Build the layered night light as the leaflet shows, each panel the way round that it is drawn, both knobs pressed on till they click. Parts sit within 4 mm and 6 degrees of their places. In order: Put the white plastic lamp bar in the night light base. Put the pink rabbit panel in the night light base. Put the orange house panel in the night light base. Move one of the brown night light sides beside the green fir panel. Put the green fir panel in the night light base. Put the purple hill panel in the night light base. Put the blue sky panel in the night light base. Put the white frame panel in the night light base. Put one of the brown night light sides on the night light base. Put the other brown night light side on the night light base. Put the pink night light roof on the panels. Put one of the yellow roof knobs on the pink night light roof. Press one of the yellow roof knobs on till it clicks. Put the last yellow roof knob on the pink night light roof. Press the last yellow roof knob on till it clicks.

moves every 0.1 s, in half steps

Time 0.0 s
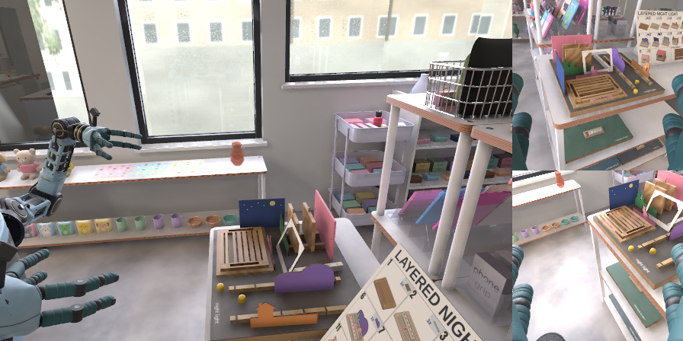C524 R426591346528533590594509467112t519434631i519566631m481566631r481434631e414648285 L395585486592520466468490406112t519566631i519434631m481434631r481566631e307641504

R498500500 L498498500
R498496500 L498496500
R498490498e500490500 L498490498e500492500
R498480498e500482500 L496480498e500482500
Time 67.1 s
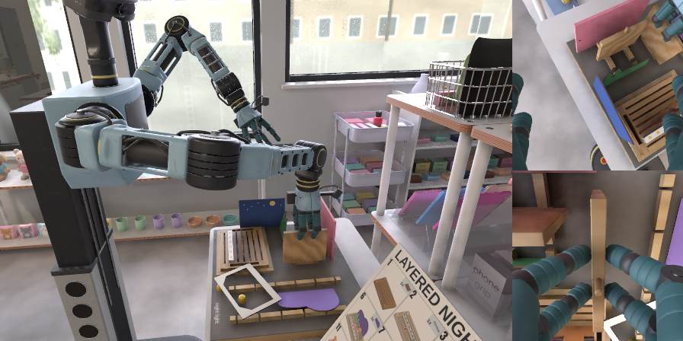C524 R530632434500600499510499401009t519488630i519513631m481513631r481488631e478558381 L505589493552580470460491409112t519566631i519434631m481434631r481566631e432507559

Ri500501500
Rt500498500i500501500m500502500r500498500
hold
Rt500498501
Rr500499500
Rt500499501
Ri500501500
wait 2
R496486500 L499488506502498500500e501510512
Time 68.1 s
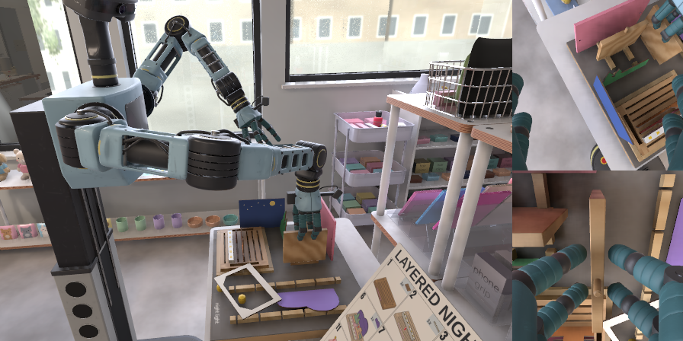C524 R530632434499600499510499401016t519484631i519516631m481516631r481484631e478558381 L505589493552580470460491409112t519566631i519434631m481434631r481566631e432507559

R496472500500498500500 L503478512504496498500e498518522
R496454504500494500500 L509470529510494497500e493522527
R495444510502488500500t500501500m500499500r500501500 L516468546517490496500e493522527
R492434521508474499500i500499501 L526470567522484496500e498524526
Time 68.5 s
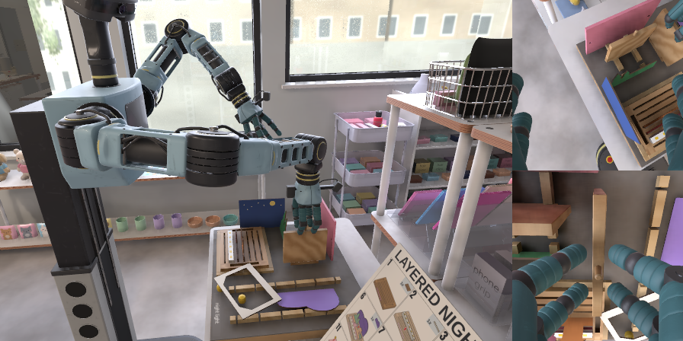C524 R529626435500600499513499401016t519484631i519516631m481516631r481484631e477556381 L507585497553581475462496407112t519566631i519434631m481434631r481566631e431510563

R489432533512460499500 L533476577527480495500e502526524
R486442545516446498500i500499500 L529490571526480497500e510528519
R485456553518436498500 L523500556520484498500
R482476559518430496500 L513504533514490499500
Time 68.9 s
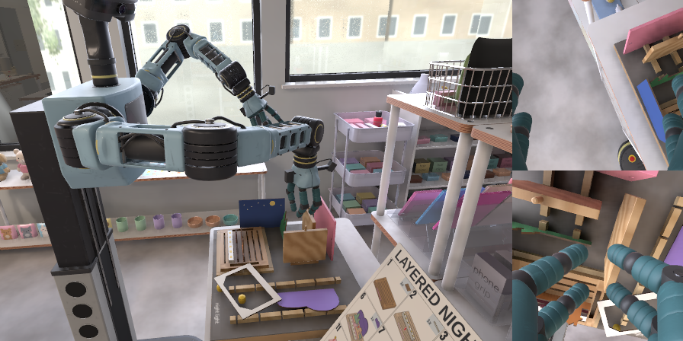C524 R528616441500600507540506408014t519485631i519515631m481515631r481485631e477553380 L512583509557582491472509404112t519566631i519434631m481434631r481566631e431514567

R482490561521426492500 L504504517
R480504560521426490500
R480512558523426488500
R480522558523428486500 L498498500500500498500
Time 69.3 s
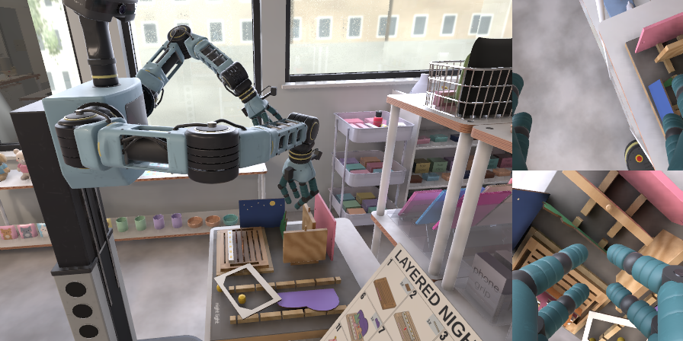C524 R526615451500599517570512430014t519485631i519515631m481515631r481485631e478555382 L513583511557582495474513404112t519566631i519434631m481434631r481566631e432514567

R482530561524428482500 L498498500
R482540561522428480500
R482546561522430478500
R482556557520434478500
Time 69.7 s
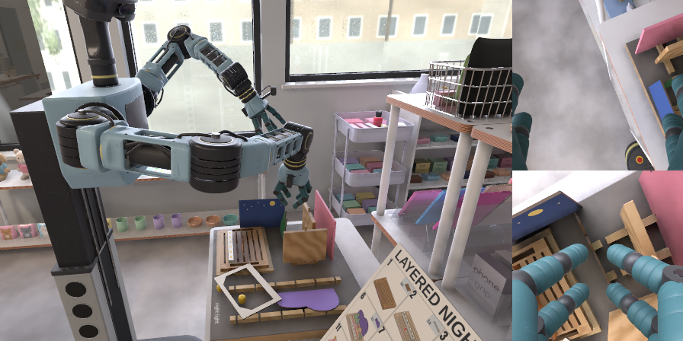C524 R523622462500595530595509471014t519485631i519515631m481515631r481485631e478561384 L513583511557582495474513404112t519566631i519434631m481434631r481566631e432514567

R483564549518440478500
R487564535514456483500
R492554521509472489500
R495536510
